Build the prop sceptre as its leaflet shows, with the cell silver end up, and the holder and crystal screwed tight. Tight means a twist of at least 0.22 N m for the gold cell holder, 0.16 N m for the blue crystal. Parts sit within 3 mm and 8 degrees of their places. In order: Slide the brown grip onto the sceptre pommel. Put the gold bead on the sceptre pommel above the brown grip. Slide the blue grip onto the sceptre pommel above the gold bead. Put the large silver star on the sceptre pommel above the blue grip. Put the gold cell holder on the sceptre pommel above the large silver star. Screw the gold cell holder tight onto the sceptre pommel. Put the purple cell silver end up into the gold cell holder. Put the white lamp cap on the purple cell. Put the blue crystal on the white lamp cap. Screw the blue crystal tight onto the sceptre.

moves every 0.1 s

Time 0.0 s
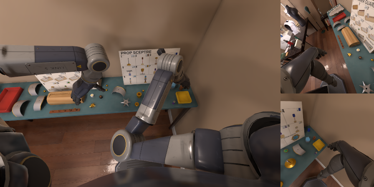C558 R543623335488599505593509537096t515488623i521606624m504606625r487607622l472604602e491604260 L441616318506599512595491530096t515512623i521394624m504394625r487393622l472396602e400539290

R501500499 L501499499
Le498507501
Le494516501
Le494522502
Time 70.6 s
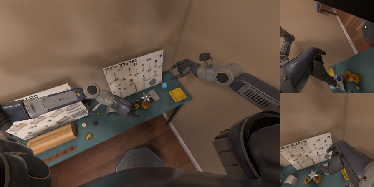C558 R543613350430570509513500599035t515513625i515581626m506544574r490540566l479539560e624574256 L488647314545579542425509565072t515512623i515394624m506456575r490460566l479461560e385585273

L515505524469448477500
L508507526468449476500
L501511526467450476500
L495514524467453477500
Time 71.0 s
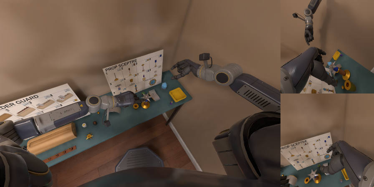C558 R543613350430570509513500599035t515513625i515581626m506544574r490540566l479539560e624575256 L493651325543583535416551482072t515512623i515394624m506456575r490460566l479461560e387599262

L490518521468455477500
L486521517470457478500e512527477
L485523511472460480500e513524479
L484524507475462481500e514521482
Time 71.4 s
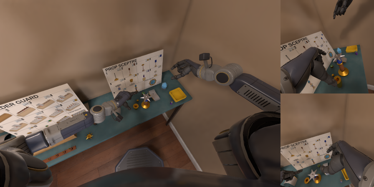C558 R543613350430570509513500599035t515513625i515581626m506544574r490540566l479539560e624575256 L488660333551582527468547418072t515512623i515394624m506456575r490460566l479461560e392610253

L485525502477466483500e514518485
L486524499480470485500e513516488
L488522496482473488500e512513490
L490520494485477490500e511511492
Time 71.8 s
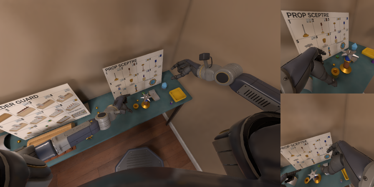C558 R543613350430570509513500599035t515513625i515581626m506544574r490540566l479539560e624574256 L482670333557577527520519404072t515512623i515394624m506456575r490460566l479461560e398617247

L493516493488482492500e509508494
L494513494490486494500e507506496
L496509495493490496500e505504498
L497505496496494498500e503503499
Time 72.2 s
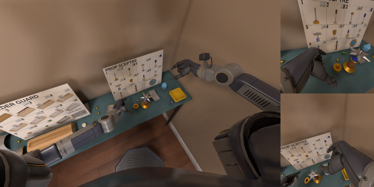C558 R543613350430570509513500599035t515513625i515581626m506544574r490540566l479539560e624575256 L479676331559576528541502409072t515512623i515394624m506456575r490460566l479461560e401620244

Le501501500
hold
hold
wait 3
L499499498
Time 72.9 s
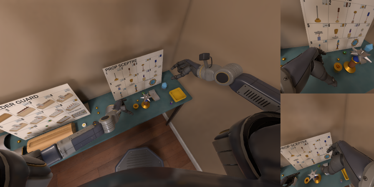C558 R543613350430570509513500599035t515513625i515581626m506544574r490540566l479539560e624575256 L479677331559576529544500410072t515512623i515394624m506456575r490460566l479461560e401621244

hold
hold
hold
L506506503t500493502i500507502
L513513506501500499500t500488502i500511502
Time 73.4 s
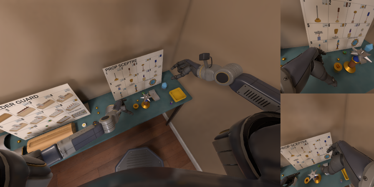C558 R543613350430570509513500599035t515513625i515581626m506544574r490540566l479539560e624575256 L480678331559576529544500410070t515511623i515396624m506456575r490460566l479461560e403621244

L517515507t500489501i500512501
L516515507t500489500i500511500
L514513505t500491499i500510499
L510511504t500490500i500504500e515508503
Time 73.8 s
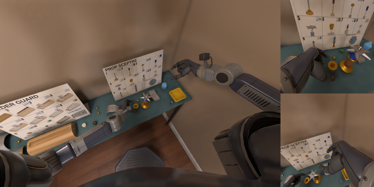C558 R543613350430570509513500599035t515513625i515581626m506544574r490540566l479539560e624574256 L487684334559575529544500410047t515496625i515412625m506456575r490460566l479461560e412627245

L509509504t500496500i500505500e513506503
L508507503t499500500i500501500
L504504501t500492500i500511500m500500499r500500499l500500499
Lt500499500i500502500m500501500
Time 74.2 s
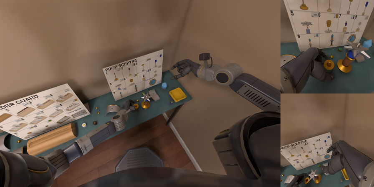C558 R543613350430570509513500599035t515513625i515581626m506544574r490540566l479539560e624574256 L490688336559575529544500410039t515490625i515418625m506456574r490460566l479461560e417629245

Lt501490499i501511499m500500499
Lt500501500i500497500m500500501
Lt500499500i500503500l500500501
Lt500497500i499504500
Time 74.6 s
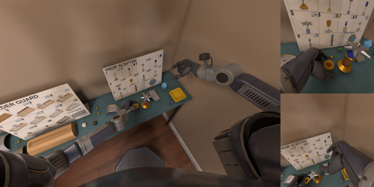C558 R543613350430570509513500599035t515513625i515581626m506544574r490540566l479539560e624574256 L490688336559575529544500410032t515486625i516422625m506456575r490460566l479461559e417629245

Li500505500
Lt500495500i500505500m500500499
Lt500496500i500504500
Lt500496500i500504500
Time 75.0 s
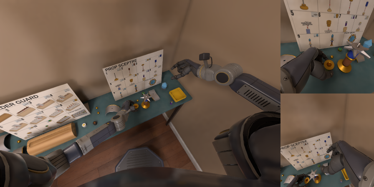C558 R543613350430570509513500599035t515513625i515581626m506544574r490540566l479539560e624575256 L490688336559575529544500410023t515481624i515428625m506456574r490460566l479461560e417629245

Lt500496500i500502500
Lt500497499i500503499l500500499
Lt500492498i501509498m500500498r500500498l500500498
Lt500487497i501514497m500500497r500500497l501500497
Lt501486498m500500497r500500497
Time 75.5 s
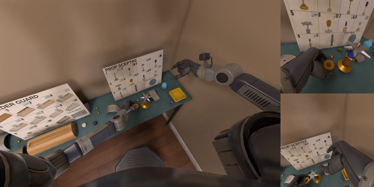C558 R543613350430570509513500599035t515513625i515581626m506544574r490540566l479539560e624574256 L490688336559575529544500410021t515479624i515430625m506456572r490460563l479461557e417629245

Li501514497m500500497r500500497l501499497
Lm500500497r500500497
Lt501486497i502514497m500500497r500500497l500500498
Lm500500497r500500497l500500498
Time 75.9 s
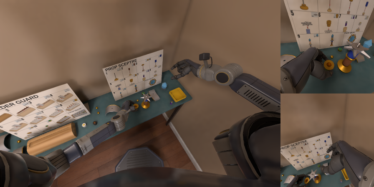C558 R543613350430570509513500599035t515513625i515581626m506544574r490540566l479539560e624574256 L490688336559575529544500410021t515479624i515430625m506456568r490460560l479460555e417629245

R498501499t500503500i500497500 L499498499
R492512498500501499500t500504499i500496499m500500499 L500487498m500500497r500499498l500499498
R485525496500503499500t500502500i500497500m501500500 L501474496500501500500
R483538490500506500500t500504500i500496500 L505465488500504500500
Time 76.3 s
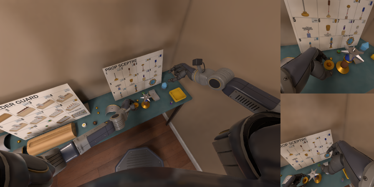C558 R539621349430571511516500599030t515516625i515578625m506544574r490540566l479539560e622580257 L491680335559575529543500410020t515478624i515430625m506456565r490459558l478459552e414628246

R484547484500508500500t499500500i499500500 L508460480500507500500m500499498r500499499l500499498
R485549481500508500500i500501500 L510456479500510500500e474481516
R485549481501509499500t500498500 L510454485500512500500e474477525
R486550482501509499500t500499500e464545469 L507455502499514500500r499499499e476470537
